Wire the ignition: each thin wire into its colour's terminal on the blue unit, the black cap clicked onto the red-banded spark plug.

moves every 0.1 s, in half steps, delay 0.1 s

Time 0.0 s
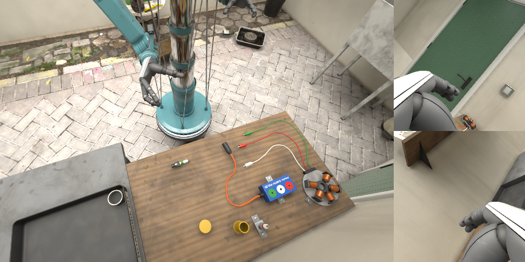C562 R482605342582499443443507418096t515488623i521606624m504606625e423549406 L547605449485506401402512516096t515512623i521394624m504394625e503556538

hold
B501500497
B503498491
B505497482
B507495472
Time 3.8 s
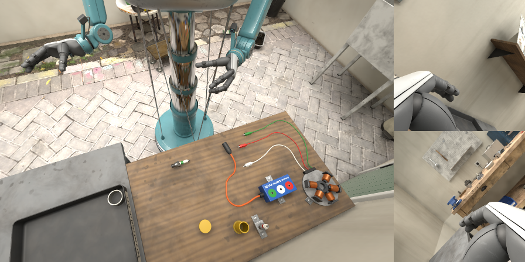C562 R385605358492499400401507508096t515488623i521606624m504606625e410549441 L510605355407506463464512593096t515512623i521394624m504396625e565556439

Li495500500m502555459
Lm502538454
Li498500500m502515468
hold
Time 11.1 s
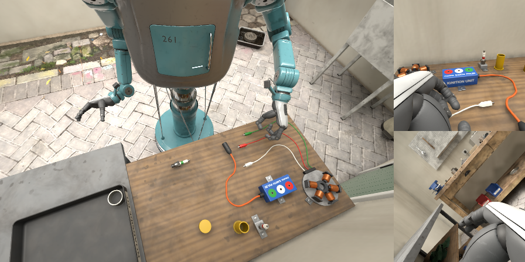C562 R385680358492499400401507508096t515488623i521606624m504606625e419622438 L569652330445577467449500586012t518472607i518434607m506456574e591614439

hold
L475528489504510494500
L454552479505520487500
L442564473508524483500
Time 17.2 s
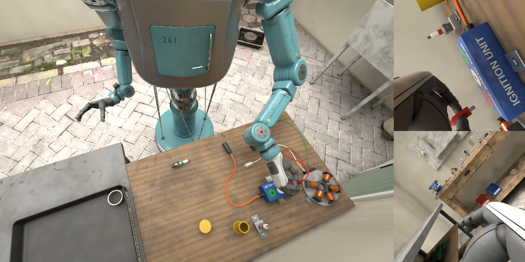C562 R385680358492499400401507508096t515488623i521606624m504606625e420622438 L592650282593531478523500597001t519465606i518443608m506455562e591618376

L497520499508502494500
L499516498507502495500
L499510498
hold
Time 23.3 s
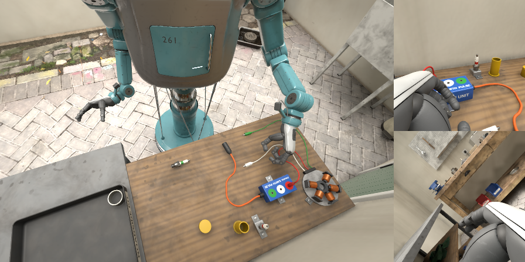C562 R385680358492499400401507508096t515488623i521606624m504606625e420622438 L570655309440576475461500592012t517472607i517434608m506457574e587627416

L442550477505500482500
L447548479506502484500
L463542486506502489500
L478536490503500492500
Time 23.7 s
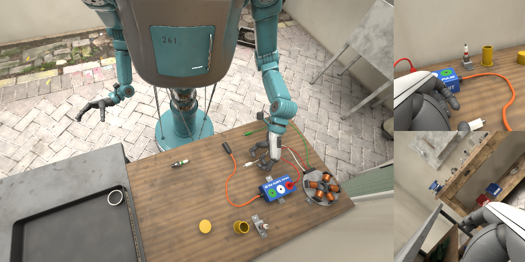C562 R385680358492499400401507508096t515488623i521606624m504606625e420622438 L560665305448583478462501592012t517472607i517434608m506457574e578631410

L489528496
L493522499
L498514501
hold
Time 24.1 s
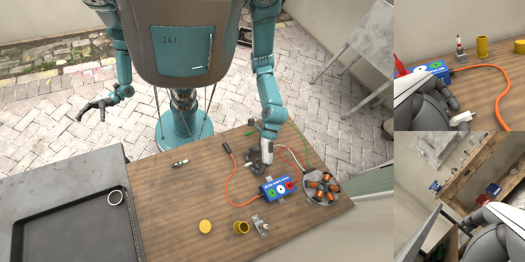C562 R385680358492499400401507508096t515488623i521606624m504606625e420622438 L557672303451585479462501592012t517472607i517434608m506457574e574633409

hold
hold
Lt500495500i501505500
hold
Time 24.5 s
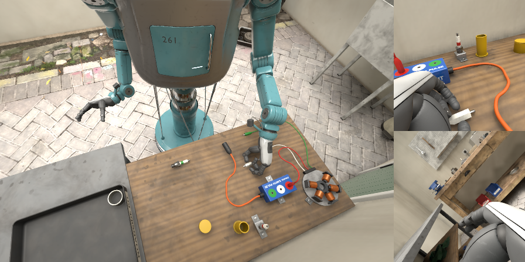C562 R385680358492499400401507508096t515488623i521606624m504606625e420622438 L557672303451585479462501592012t518472606i517434608m506457574e574633409

Li501505500
Li501505500
Li500505500
Lt499498500i500505500
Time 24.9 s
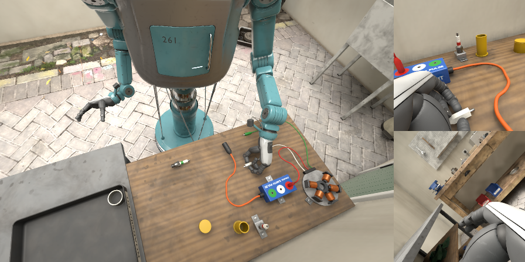C562 R385680358492499400401507508096t515488623i521606624m504606625e420622438 L557672303451585479462501592004t518468606i519440608m506457574e574633409

Lt500495497i501507496m500500499
Lt501485491i503514490m500500497
Lt503478485i505520484
Lt502482489i503516488m500500497
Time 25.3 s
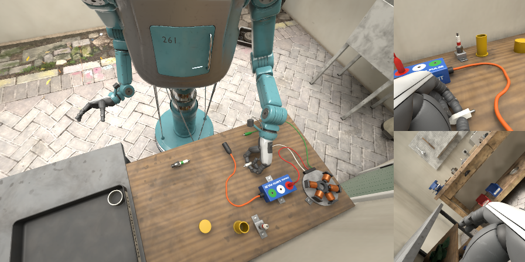C562 R385680358492499400401507508096t515488623i521606624m504606625e420622438 L557672303451585479462501592001t518466606i519443607m506456573e574633409

Lt502484492i503516491m500500497
Lt501488494i502513493m500500497
Lt501485492i502515491m500500497
Lt502483490i503517489m500500497
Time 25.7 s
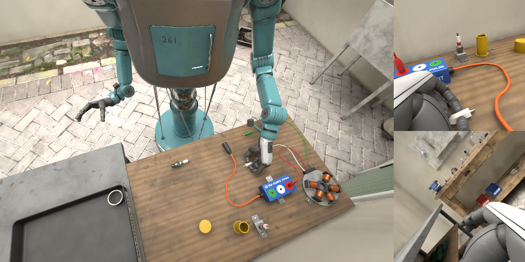C562 R385680358492499400401507508096t515488623i521606624m504606625e420622438 L557672303451585479462501592001t518466606i520443608m507456569e574633409

Lt502481488i502519487m500500497
Lt503478485i504522484m500500497
L500494500m500500497
L500482500i505521485m500499498
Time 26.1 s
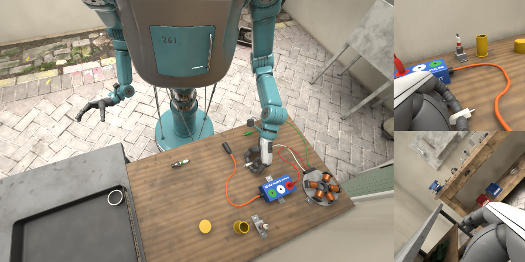C562 R385680358492499400401507508096t515488623i521606624m504606625e420622438 L557672303451585479462501592001t518465606i519444608m507456565e574633409

L501470497501500497500
L502464495500502491500t502481488i504519487m500499499
L505458491502506479500t501485491i503516490m500499498
L507456486503508466500t501489494i503512493
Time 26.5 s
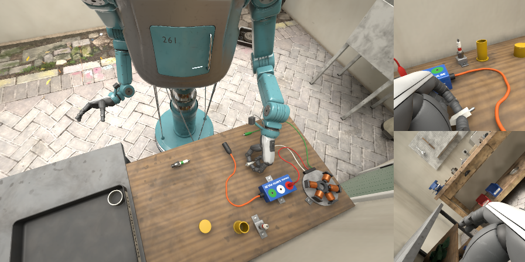C562 R385680358492499400401507508096t515488623i521606624m504606625e420622438 L558667303453586480462501593000t518465606i519444608m507455563e575633408

L512450482503510457500t501491495i502511494
L513446479504512450500
L515446478505512447500t501489494i503512493m500500501
L513450479505512447500
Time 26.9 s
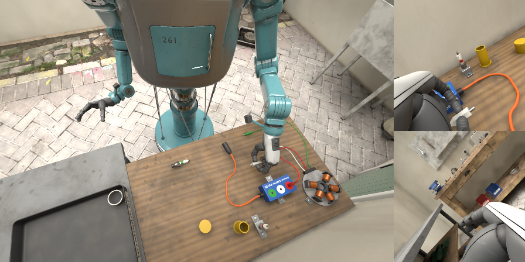C562 R385680358492499400401507508096t515488623i521606624m504606625e420622438 L561657300479597484471509595001t518465606i520444608m507455561e578632400

L515458478504514450500t500490494i501510493
L515466478504514450500
L515474478504512448500
L515482478505512447500
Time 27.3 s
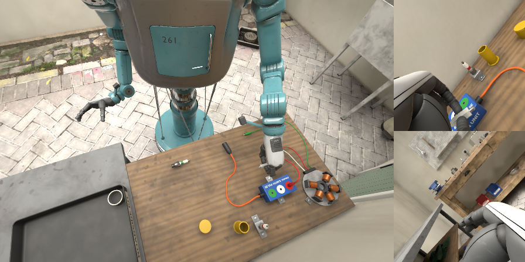C562 R385680358492499400401507508096t515488623i521606624m504606625e420622438 L565648295515598488484515598001t518466606i518444608m507455562e581628388

L516490478505512447500
L516496478504512448500
L517500479504512448500
L519502479504514448500
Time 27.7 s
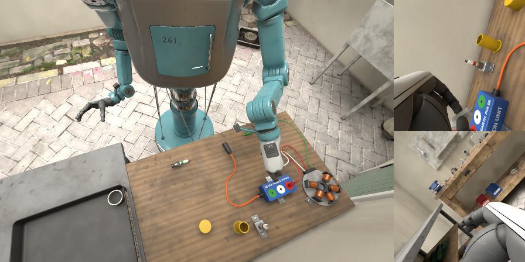C562 R385680358492499400401507508096t515488623i521606624m504606625e420622438 L570644291550586488499515599001t518466606i518444608m507455562e582626381

L520502476504514448500
L520506476504512450500
L525514472504512450500e506486480
L532524468504512450500
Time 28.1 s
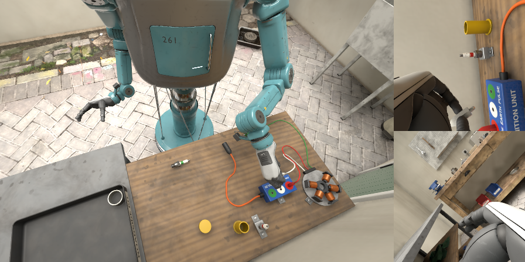C562 R385680358492499400401507508096t515488623i521606624m504606625e420622438 L575644286577561484513510599001t518466606i519444608m507455562e582624376

L534530468504512455500
L529530472504510465500t501489494i503512492
L517518484502506479500
L506506493t500490495i502510493
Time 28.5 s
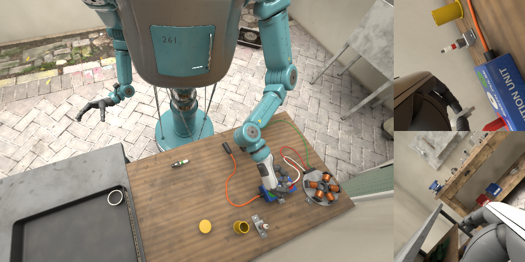C562 R385680358492499400401507508096t515488623i521606624m504606625e420622438 L582649279592534479522500598001t518466606i518444608m507455562e583621373

hold
hold
hold
L501510502504500498500
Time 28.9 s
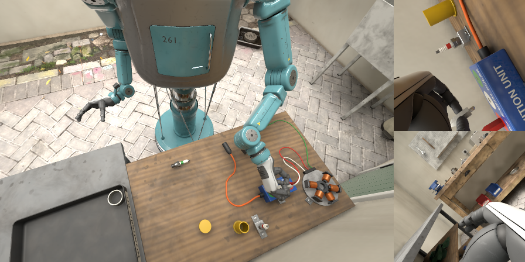C562 R385680358492499400401507508096t515488623i521606624m504606625e420622438 L583649278592531478523500597001t518466606i518444608m507455562e583621372

L501520502507502495500
L498522501508502492500
L497518499506502493500
L500512500
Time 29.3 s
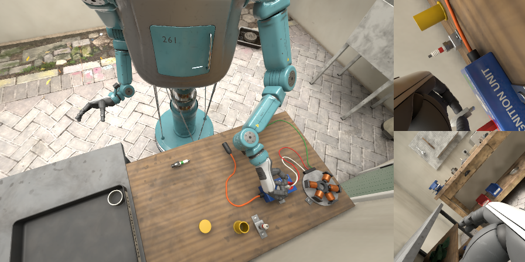C562 R385680358492499400401507508096t515488623i521606624m504606625e420622438 L583653278593528478524495597001t518466606i519444608m507455562e582622372

hold
hold
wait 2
L500504500
L500508500
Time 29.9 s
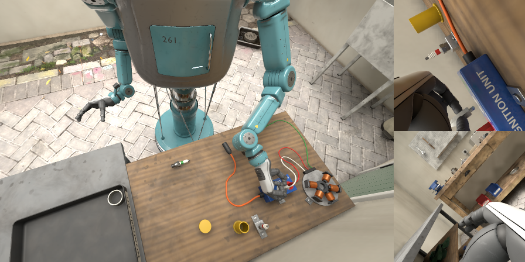C562 R385680358492499400401507508096t515488623i521606624m504606625e420622438 L583654278594528478524494597001t518466606i519444608m507455562e581622372

L500512500
L498512501
L498512501
L501514502t501488494i503513492
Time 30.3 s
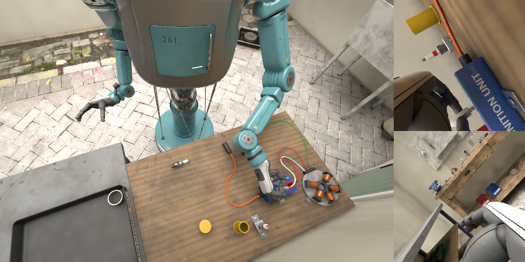C562 R385680358492499400401507508096t515488623i521606624m504606625e420622438 L583655278594528478524494597001t518465606i519444608m507455562e581622372

L502516504t502485492i504515490
L500518504t503483490i504517488
L501522506t503481489i504519486
L501524506t504479487i505521484
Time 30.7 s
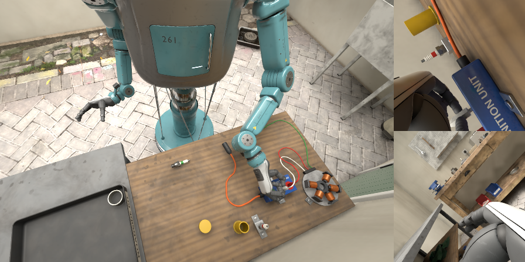C562 R385680358492499400401507508096t515488623i521606624m504606625e420622438 L583657278594527478524495597001t517465606i518443608m507455562e580623372

L503526507t504478486i505522483
L504528509504500500500t505478486
L504528509
L502500499500500500500
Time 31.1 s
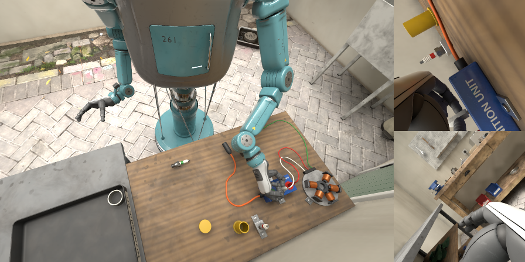C562 R385680358492499400401507508096t515488623i521606624m504606625e420622438 L583658278594527478525495597001t514464605i518443608m507455562e580623372

L503500501503500501500
L503500501502500499500
L503502501
hold
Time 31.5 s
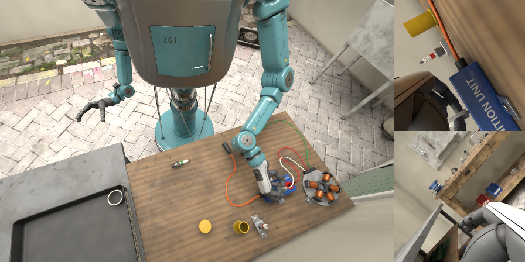C562 R385680358492499400401507508096t515488623i521606624m504606625e420622438 L583658278593528478525494597001t514465606i519443608m507455562e580623372

hold
L503502501502500499500
L502506504
L502512504
L502516504
L502520505
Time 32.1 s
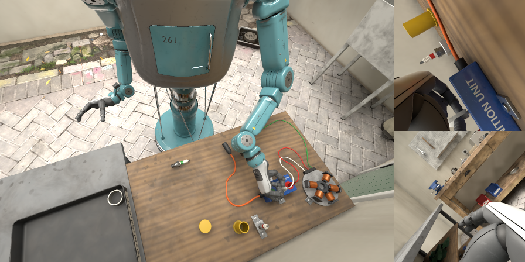C562 R385680358492499400401507508096t515488623i521606624m504606625e420622438 L583658278594527478525494597001t514464606i519443609m507455562e580623372

L502524505
L503528507
L502532510
L502536510
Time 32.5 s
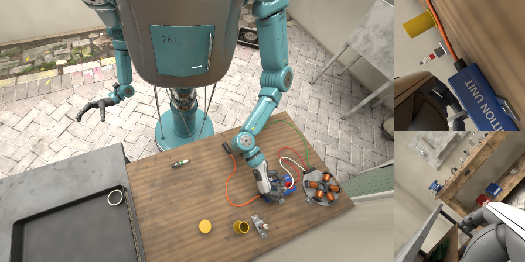C562 R385680358492498400401507508096t515488623i521606624m504606625e420622438 L583658278594527477525495597000t513464605i519443609m507455562e579623372

L505538511
L505538511
L505536511
L505540511
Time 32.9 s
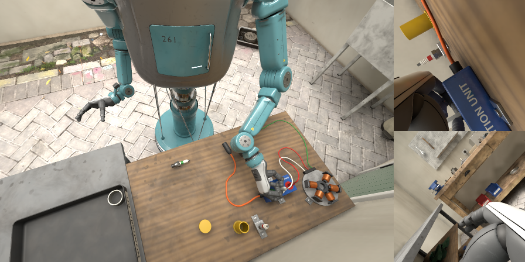C562 R385680358492498400401507508096t515488623i521606624m504606625e420622438 L583660279594527477525496597000t512464605i518443609m507455562e579623373

L502502499503500501500
L502502499504500500500
hold
hold
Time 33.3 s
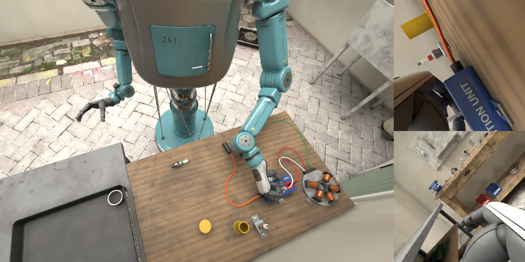C562 R385680358492499400401507508096t515488623i521606624m504606625e420622438 L583659279593528477525496597000t513464605i519443609m507455562e579624373

hold
hold
L502502499500500500500
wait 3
L500500500
hold
hold
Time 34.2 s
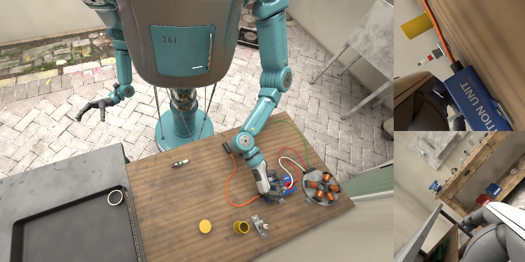C562 R385680358492499400401507508096t515488623i521606624m504606625e420622438 L583659279593527477525495597000t514464605i519443609m507455562e579624373

hold
Lt505483489i504519486
Lt502493497i501508496
Lt500501500i500499500
hold
Lt500502500i500498500
Lt500503500i500498500
Lt500506501i499494500m500500501
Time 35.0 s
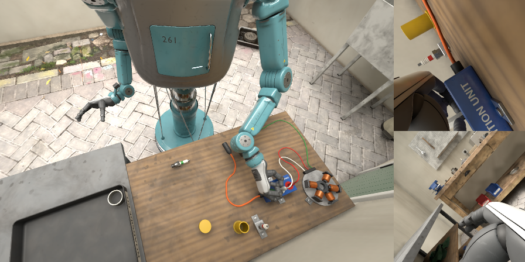C562 R385680358492499400401507508096t515488623i521606624m504606625e420622438 L582659279594527477525495597002t514466605i519442609m507455562e579624373

Lt502506501i499492499m500501505
Lt503502500i499493498m500501506
Lt503500500i500498499m500500506
Li500501500m500500506
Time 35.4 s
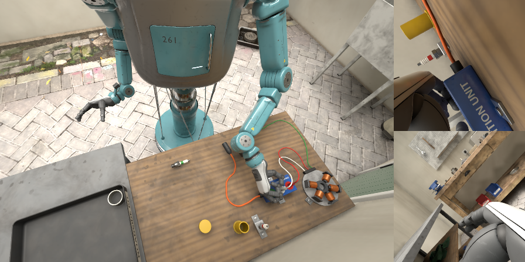C562 R385680358492499400401507508096t515488623i521606624m504606625e420622438 L583659279594527477525495597012t516472606i518434608m507456566e579624373

Lm500501505
Lm500501504
hold
hold
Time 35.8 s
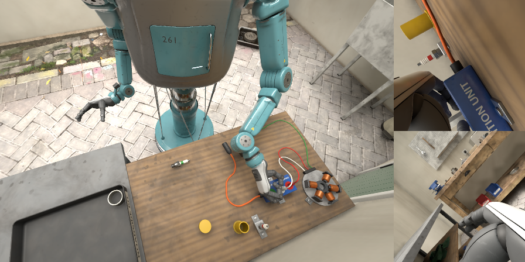C562 R385680358492499400401507508096t515488623i521606624m504606625e420622438 L583659279594527477525495597010t517471606i518435608m507457573e579624373

L503498501502500505500
L503494501504498514500
L504488500503498516500
L502486499503498516500
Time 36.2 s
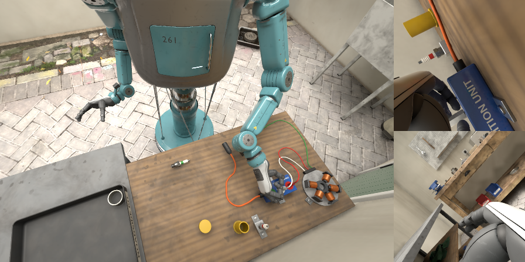C562 R385680358492499400401507508096t515488623i521606624m504606625e420622438 L583659279592533479524495597010t517471606i518435608m507457574e580623373

L502484499501498517500
L502484499501498517500
L502488499500500515500
L502490499500500511500
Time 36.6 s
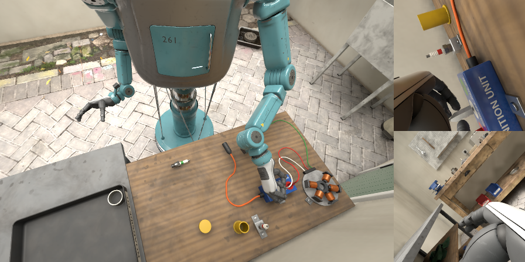C562 R385680358492499400401507508096t515488623i521606624m504606625e420622438 L583656279587544480524497597010t517471606i518435608m507457574e582622374

hold
hold
hold
Lt500496500i500505500
hold
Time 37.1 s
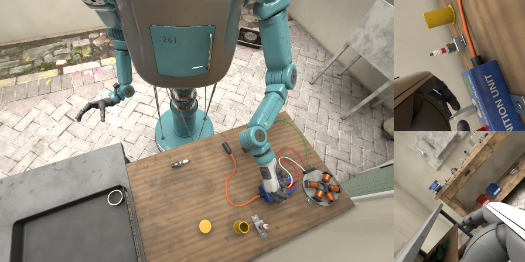C562 R385680358492499400401507508096t515488623i521606624m504606625e420622438 L583655278586547480524498597010t517471606i518435608m507457574e583622374

Li501505500
Lt501498500i501505500
Lt500498500i500501499
L500500500t500501500i500501499
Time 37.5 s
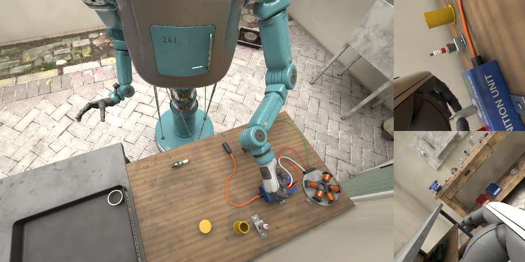C562 R385680358492499400401507508096t515488623i521606624m504606625e420622438 L583655278586547480524498597003t518467606i518441609m507457574e583622374

Lt501494496i502509495m500500499
Lt502485491i504517490m500500497
Lt503479487i505521486
Li504520486m500500497
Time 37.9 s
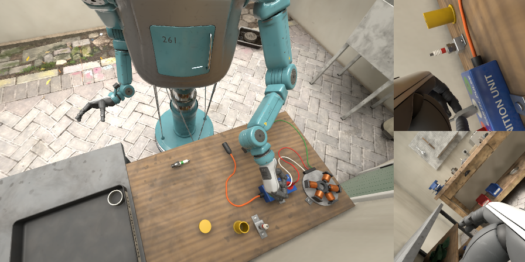C562 R385680358492499400401507508096t515488623i521606624m504606625e420622438 L583655278586547480524498597001t518465605i519443607m507456572e583622374

Lt503478486i505521485m500500497
Lm500500497
Lt502480487i504521486m500500497
Lt502484490i504518489m500500497
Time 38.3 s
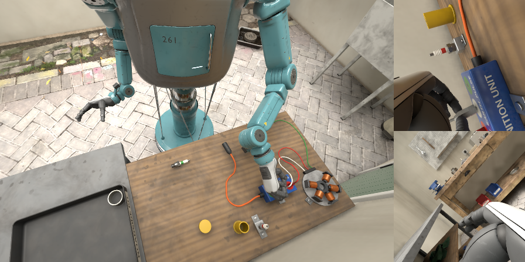C562 R385680358492499400401507508096t515488623i521606624m504606625e420622438 L583655278586547480524498597000t518465606i518443608m507456568e583622374

Lt501488493i503514492m500500497
Lt501491495i502511494m500500497
L501504502498498501500m500500497
L501510502496498502500t501490494i503512493m500499498
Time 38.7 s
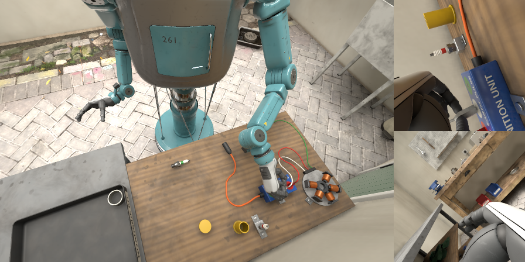C562 R385680358492499400401507508096t515488623i521606624m504606625e420622438 L583655278586547480524498597000t518465606i518443608m507456564e583622374

L502514504496500502500t501488493i503513492
L502518504t502485492i503515490
L502520505t503483490i504518488
L501524506t504480488i505520486
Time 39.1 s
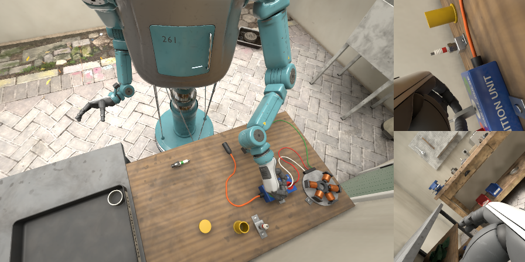C562 R385680358492499400401507508096t515488623i521606624m504606625e420622438 L583656278586547479523501597001t516465605i518443608m507455563e583622375

L501528508t505479486i505522483
L501530508
L502534510
L502538510
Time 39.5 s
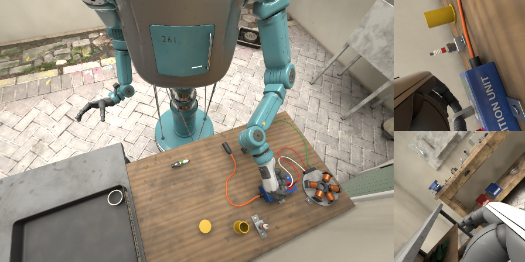C562 R385680358492498400401507508096t515488623i521606624m504606625e420622438 L583656279586547478524502597000t515464605i518443608m507455563e583623375

L502538510
hold
hold
hold
L502518504t504489495i503513493
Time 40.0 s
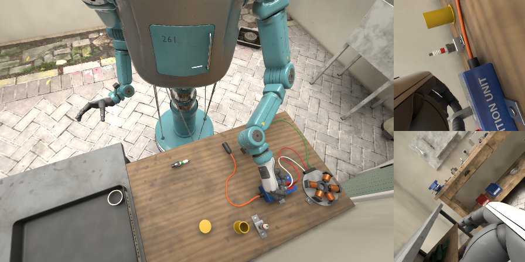C562 R385680358492498400401507508096t515488623i521606624m504606625e420622438 L583657279586547478524503597000t513464604i518442608m507455563e583623375

L498504501t501500500i500501500
L488498503t500501500i500499500
L476492506t500502500i500499500
L463484510502498504500t500503500i500498499
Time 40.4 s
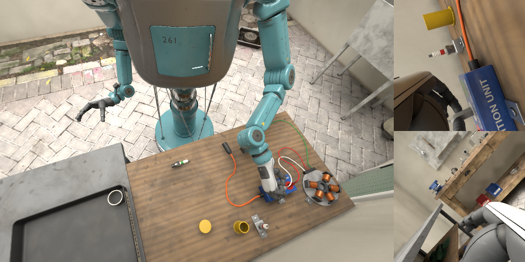C562 R385680358492499400401507508096t515488623i521606624m504606625e420622438 L582657279585548479523500597002t514465605i518441609m507455563e582623375

L453474512500498511500t500503499i500497499m500500501
L448460516498494525500t501506501i499493500m500501505
L449450522499492538500t502505502i499495500m500500506e494502501
L466456537499490546500t503503502m500500506
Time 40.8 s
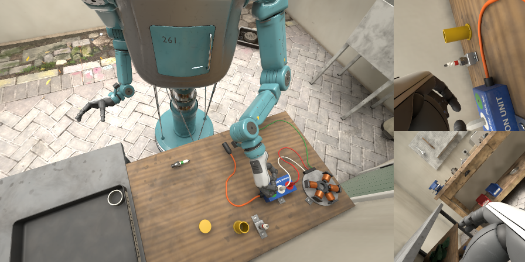C562 R385680358492499400401507508096t515488623i521606624m504606625e420622438 L571650282579558481520504598009t514470605i518436608m507456566e579624375

L488470551498488549500m500500506
L505482561498488549500t502501500m500501505
L512488562499488548500
L515490563500488550500
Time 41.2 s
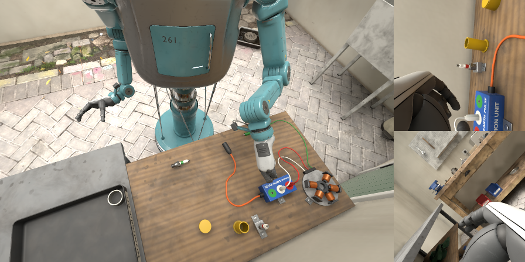C562 R385680358492499400401507508096t515488623i521606624m504606625e420622438 L568645294555582485510511599012t517472606i517434608m507457573e582626382

L514492566498488551500
L514494566498490549500
L516498565498490549500
L516502565499488548500
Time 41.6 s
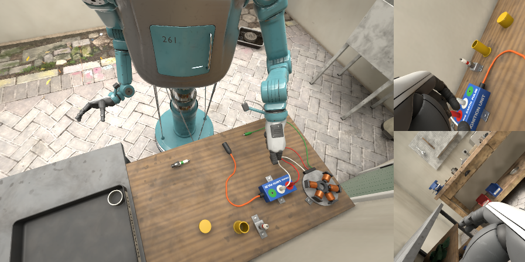C562 R385680358492499400401507508096t515488623i521606624m504606625e420622438 L570644308522597487498514599012t517472606i517434608m507457574e588626397

L516508565500488550500
L516514565498490551500
L514520566498490549500
L513526564499488548500
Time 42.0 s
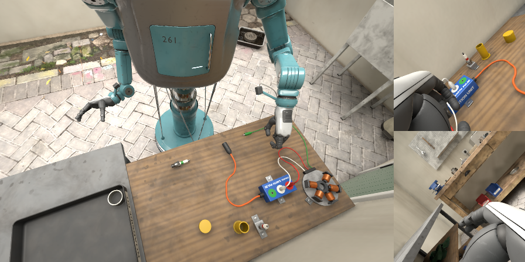C562 R385680358492499400401507508096t515488623i521606624m504606625e420622438 L572646321487598486485512598012t517472606i517434608m507457574e592623417

L513530564500488550500
L514532566498490551500
L513530564498490549500
L513526553498490540500
